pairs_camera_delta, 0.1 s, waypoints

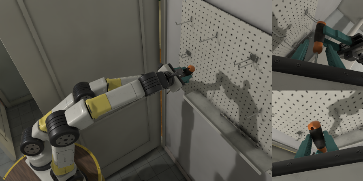R 220 -75 1049, 65 -20 73, 53 81 -25, 34. L 208 -49 1083, 55 3 -83, -83 -6 -55, 49. Camera 2135, -9 -71 -70

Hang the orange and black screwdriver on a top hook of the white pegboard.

R: position x=+0 y=+1 z=+0 grip=-34 | L: position x=+0 y=+0 z=+0 rotation rx=-0.6 ry=+0.3 rz=+0.0
